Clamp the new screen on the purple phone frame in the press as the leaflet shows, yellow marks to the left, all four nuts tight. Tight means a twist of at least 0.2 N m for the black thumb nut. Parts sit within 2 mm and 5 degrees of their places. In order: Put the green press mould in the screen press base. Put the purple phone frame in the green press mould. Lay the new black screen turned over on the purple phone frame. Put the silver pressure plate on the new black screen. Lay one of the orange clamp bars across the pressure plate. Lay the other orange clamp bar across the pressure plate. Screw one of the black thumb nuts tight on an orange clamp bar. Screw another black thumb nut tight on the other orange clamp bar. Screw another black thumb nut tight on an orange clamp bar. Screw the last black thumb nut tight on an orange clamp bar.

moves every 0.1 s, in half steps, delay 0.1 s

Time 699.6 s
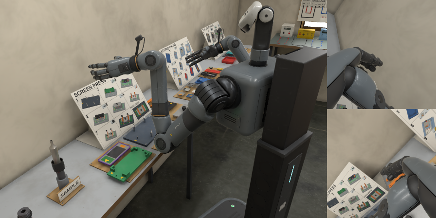C529 R542610593427519435447543573096t517487622i529606624m506607625r482607621e644657572 L439586505435517574572485567096t517513622i529394624m506393625r482393621e502662472

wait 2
Rr501490501
Rr504458495
Rr505437468
Rr504449449
Rr501477454
hold
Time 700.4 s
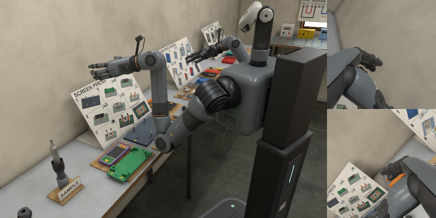C529 R542610593427519435447544573096t517487622i529606624m506607625r487543591e644657572 L439586505435517574572485567096t517513622i529394624m506393625r482393621e502662472

hold
Rr500500498
R500496500 L500496500
R500486500e500486500 L500486500e500486500
R500472500e501472498 L500472500e503472499
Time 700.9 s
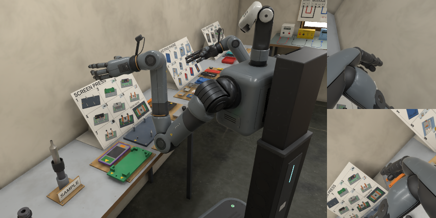C529 R542610593427519435447544573096t517487622i529606624m506607625r487540567e644657573 L439586505435517574572485567096t517513622i529394624m506393625r482393621e501662473

R501460498e500460500 L501460498e501460498
R501452498e499456504 L501452498e494454504
R500448500e498454506 L500448500e491450508
R499456502e499458502 L500456500e497456503
R500460500e500460500 L500460500e500460500
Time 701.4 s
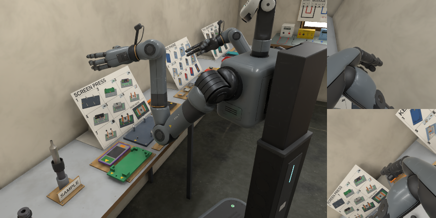C529 R542597593427519435447544573096t517487622i529606624m506607625r487540567e644644573 L439573505435517574572485567096t517513622i529394624m506393625r482393621e500648473

R501460498e500460500 L500460500e500460500
R501460498e500460500 L500460500e500460500
R500460500e500460500 L500460500e503462499
R500460500e500460500 L500460500e503460499
R500460500e500460500 L503460499e502460501
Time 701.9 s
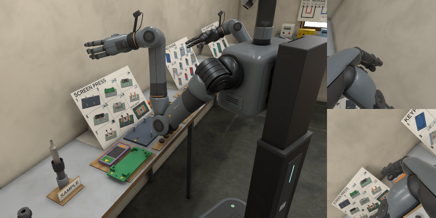C529 R542587593427519435447544573096t517487622i529606624m506607625r487540567e644635574 L439563505435517574572485567096t517513622i529394624m506393625r482393621e500639473

R500460500e500460500 L503460499e500460500
R502460501e500462500 L500462500e501462498
R500464500e501462496 L500464500e503464497
R500476500e505468491 L500474500e511472491
R500488500 L500488500e509486492
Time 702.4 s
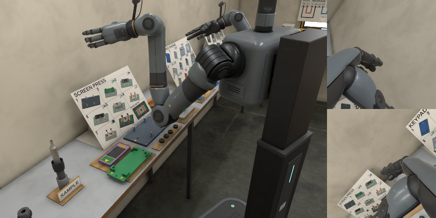C529 R542576593427519435447544573096t517487622i529606624m506607625r487540567e644624573 L439552505435517574572485567096t517513622i529394624m506393625r482393621e501628473

hold
R500500500
hold
hold
hold
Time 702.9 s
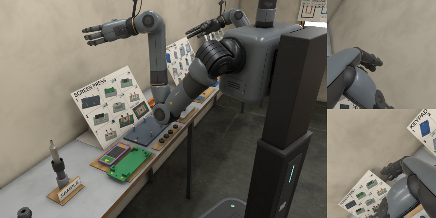C529 R542575593427519435447544573096t517487622i529606624m506607625r487540567e644622572 L439551505435517574572485567096t517513622i529394624m506393625r482393621e502627472

R500502500
R499510504501502498500
R497522509502506494500
R497534516503510491500e503506491
R495548521506512489500e505510487
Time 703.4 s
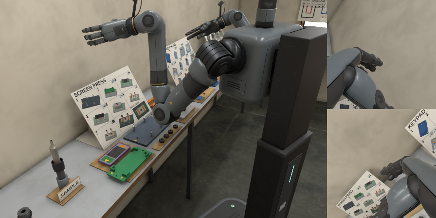C529 R541579595425522437450544575096t517487622i529606623m506607625r487540567e645623571 L439551505435517574572485567096t517513622i529394624m506393625r482393621e502627472

R494560523507514486500e507510486
R498572525510516482500e511512480
R502582526513518481500e514514477
R506592525514520477500e515514474
R511600523515520474500e516514472
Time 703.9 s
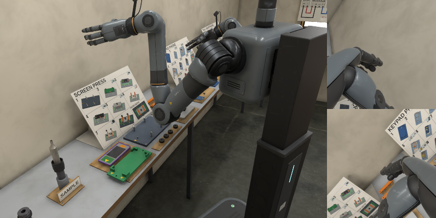C529 R541599602422539452469543585096t517487622i529606623m506607625r487540567e649626565 L439551505435517574572485567096t517513622i529394624m506393625r482393621e502627472

R515604518519518470500e517514468
R521608513523518470500e521516465
R526606505526516469500e522514461
R531602496528512467500e522514459
R534596486531510466500e523512457
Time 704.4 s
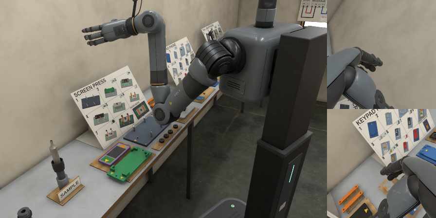C529 R547628607431568475495530595096t517487622i529606623m506607625r487540567e654630555 L439551505435517574572485567096t517513622i529394624m506393625r482393621e502627472

R536590476531506466500e524512455
R534580467533502467500e523510453
R533570459534500467500e523506453
R530558449536496470500e525504451
R525546439535492472500e523502451
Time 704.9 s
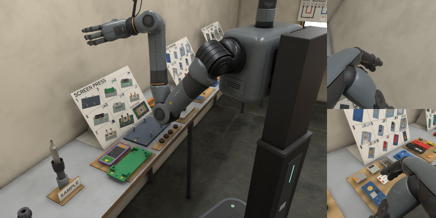C529 R556650601453588499503502600096t517487622i529606623m506607625r487540567e660632545 L439551505435517574572485567096t517513622i529394624m506393625r482393621e502627472

R521536431534490474500e523500451
R516526427533488477500e523498453
R512516422532484479500e522498455
R507506418529482483500e521496457
R504500419528482486500e519492458
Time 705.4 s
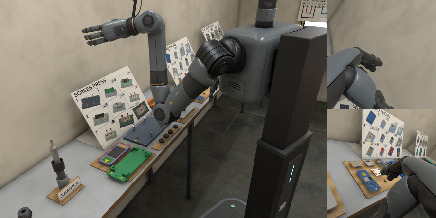C529 R562659583473593526490470595096t517487622i529606623m506607625r487540567e666632531 L439551505435517574572485567096t517513622i529394624m506393625r482393621e502627472

R502494420525484489500e517492462
R499490422522484491500e515492467
R498488425522484493500e515492469
R497486434518486496500e513490473
R499486442513488498500e512492477
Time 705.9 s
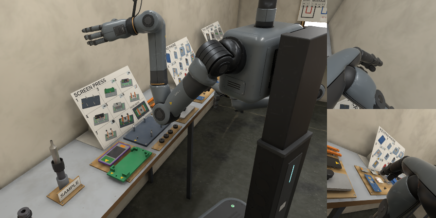C529 R563657559477586545471449581096t517487622i529606623m506607625r487540567e671630519 L439551505435517574572485567096t517513622i529394624m506393625r482393621e502627472

R499486453511488498500e510494482
R498488461509492499500e507494486
R498492474506494500500e503494491
R501496485
hold
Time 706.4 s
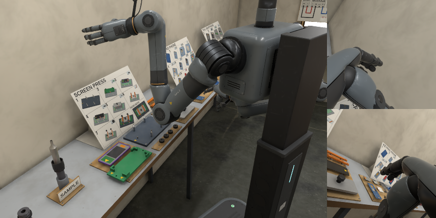C529 R562653549475582551464443574096t517487622i529606623m506607625r487540567e673628516 L439551505435517574572485567096t517513622i529394624m506393625r482393621e502627472

R500500500500500500500
hold
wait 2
B500500504
B500500511
B500500520
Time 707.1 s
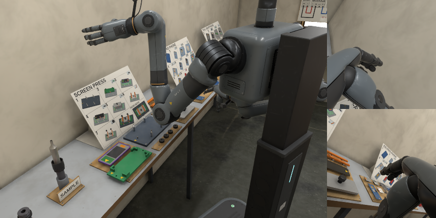C529 R562653549474582551463443573096t517487622i529606623m506607625r487540567e673628516 L439551504435517574572485568096t517513622i529394624m506393625r482393621e502627472

B500500527
L499500497 B500500534
L499500497 B500500541
L501500498 B500500548
R498500499 L501500498 B500500553
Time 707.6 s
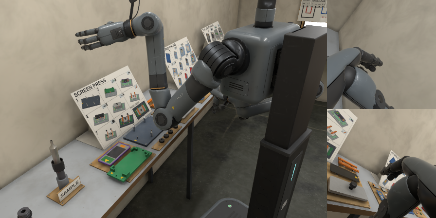C529 R554653544469582548456443569096t517487622i529606623m506607625r487540567e668628524 L436551487427517566564485575096t517513622i529394624m506393625r482393621e503627461

B500500559
L501500498 B500500564
L501500498 B500500569
L501500498 B500500573
B500500576
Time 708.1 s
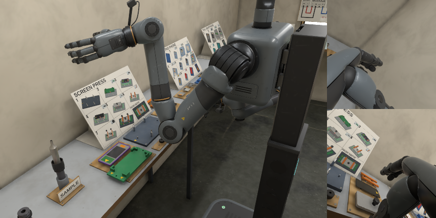C529 R540653532459582540441443557096t517487622i529606623m506607625r487540567e655628539 L438551449414517547545485588096t517513622i529394624m506393625r482393621e509627440

B500500579
B500500581
B500500583
B500500584
B500500583
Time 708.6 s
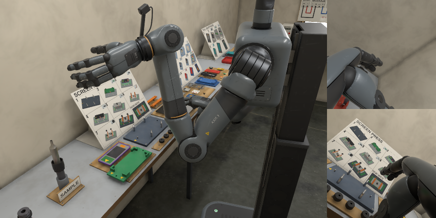C529 R525653512449582525427443537096t517487622i529606623m506607625r487540567e634628553 L454551402403517519517485597096t517513622i529394624m506393625r482393621e524627415

B500500582
B500500580
B500500578
B500500575
B500500572
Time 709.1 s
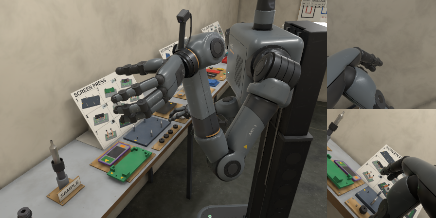C529 R518653486443582507419443510096t517487622i529606623m506607625r487540567e604628560 L487551358402517486484485597096t517513622i529394623m506393625r482393621e551627392

B500500567
B500500561
B500500556
B500500550
B500500544
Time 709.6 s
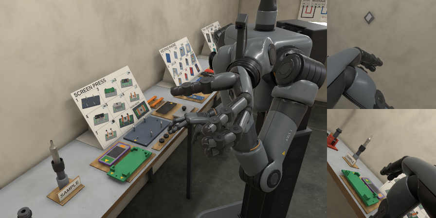C529 R517653468443582494418443492096t517487622i529606623m506607625r487540567e588628560 L515551337408517465463485591096t517513622i529394623m506393625r482393621e568627384

B500500537
L497500501 B500500530
B500500523
R499500502 B500500515
L497498501 B500500507
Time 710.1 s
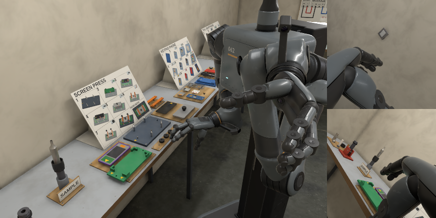C529 R519653456444582486420443481096t517487622i529606623m506607625r487540567e575628557 L535551326414517453450485585096t517513622i529394623m506393625r482393621e581627381

B505500502
B518500500
B533500499
B542500499
L484508492 B542500500
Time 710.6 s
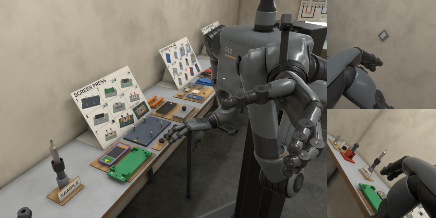C529 R514653453444582486421442480096t517487622i529606623m506607625r487540567e568628554 L532550324414516452450485585096t517513622i529394623m506393625r482393621e574626377

B532500500
R507496504 B516500500
B503500496
B499500487
B499500475
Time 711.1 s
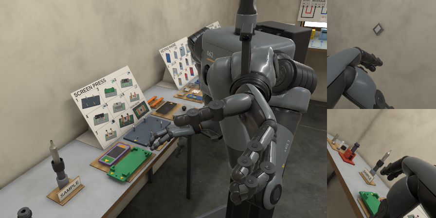C529 R500653447445582486420443480096t517487622i529606623m506607625r487540567e556628548 L516551317414517452450485585096t517513622i529394623m506393625r482393621e562627372

B500500463
L486504497 B500500453
R499500502 B500500445
L504496506 B500500439
B500500433
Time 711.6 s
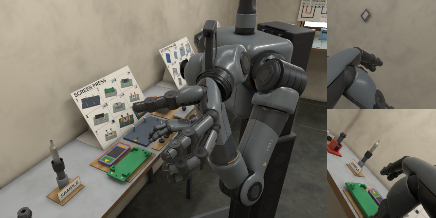C529 R498653461443582496418443494096t517487622i529606623m506607625r487540567e573628551 L492551330407517467465485592096t517513622i529394623m506393625r482393621e544627377

B500500427
B500500423
R497500501 L496500501 B500500422
B500500422
B500500423
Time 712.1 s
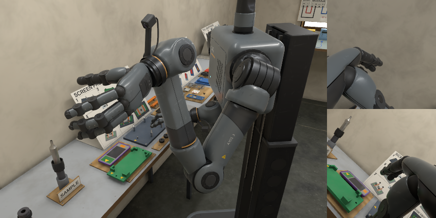C529 R500653484444582512420443517096t517487622i529606623m506607625r487540567e597628550 L457551360402517495492485598096t517513622i529394623m506393625r482393621e520626391

B500500426
B500500431
B500500437
B500500445
L503500499 B500500454
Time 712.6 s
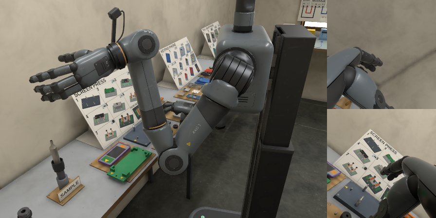C529 R507653504449582526427443538096t517487622i529606623m506607625r487540567e618628543 L433551396404517521518485597096t517513622i529394623m506393625r482393621e502626408

B500500463
L501500496 B500500473
R499500497 B500500485
L501500496
hold
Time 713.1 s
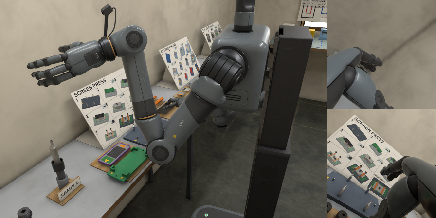C529 R512653512452582531432443545096t517487622i529606623m506607625r487540567e624628539 L427551412406517531529485595096t517513622i529394623m506393625r482393621e498627415

hold
hold
hold
hold
Re481504523
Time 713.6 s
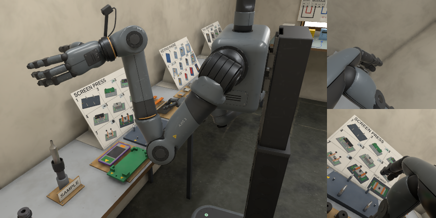C529 R512653512452582531432443545096t517487622i529606623m506607625r487540567e624628539 L427551411406517531528485595096t517513622i529394623m506393625r482393621e498627415

Re457510553
Re439510566
Re431508565
R499500502e428504562
Re426500555
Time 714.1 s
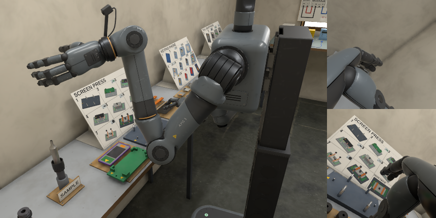C529 R512653511452582531432443545096t517487622i529606623m506607625r487540567e612630552 L427551411406517531528485595096t517513622i529394623m506393625r482393621e498627415

R498498499e424496550
Re421492545
Re423488539
Re421486534
R500500500500500500500e420482530
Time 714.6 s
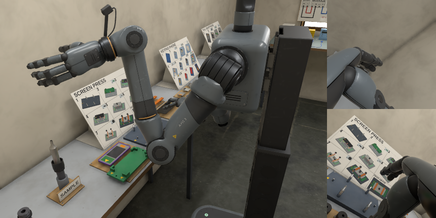C529 R512653511452582531431443545096t517487622i529606623m506607625r487540567e587627568 L427551411406517531528485595096t517513622i529394623m506393625r482393621e498627415

Re421480526
Re420476519
R496500499t500502501i500498501m500498500e424478512
R481502483497500503500t500503501r500500499e442494491
R464506462496500507500t500510503i500496502m500495501r500500498e458514469
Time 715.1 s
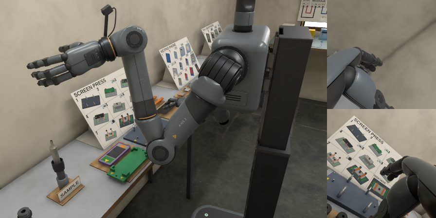C529 R511653511451582531432442545096t517488622i529605624m506606625r487540567e570622573 L427551411406517531528485595096t517513622i529394623m506393625r482393621e498627415

R445510443493498508500t500499500i500499501m500499500r500501500e460524450
R429512429491498508500t500499500e456526438
R421508422490496499500r500500501e453524433
R419502422487496489500e453518433
R418500423485496482500e454512431
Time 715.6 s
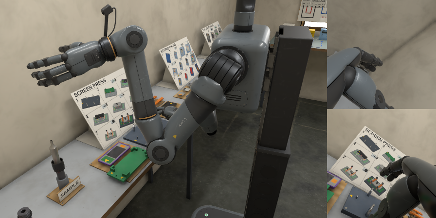C529 R493656493448582524433444548096t517490623i529603624m506605625r487540567e557628559 L427551411406517531528485595096t517513622i529394623m506393625r482393621e498627415

R418500423485494476500e456506430
R418512423483494469500e459502427
R419528428482496460500m500499500e461498423
R425542434481496456500e463492424
R431550443481496456500e458480433
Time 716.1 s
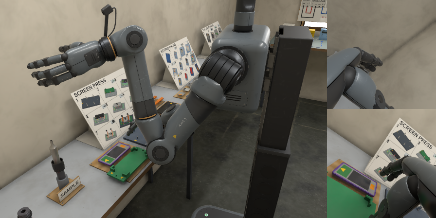C529 R471661472474596510419473552096t517490623i529603624m506604625r487540567e544630538 L427551411406517531528485595096t517513622i529394623m506393625r482393621e498627415

R445544456485496463500e453470452
R462530468488498473500e457470471
R479514482493500485500e474480485
R493504496
hold
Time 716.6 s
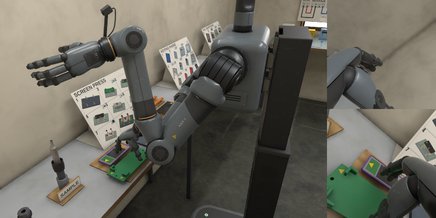C529 R461670462500600500415500552096t517490623i529603624m506604625r487540567e533623525 L427551411406517531528485595096t517513622i529394623m506393625r482393621e498627415

hold
hold
hold
R502522494500498500500e495496502
R505542491e489490502
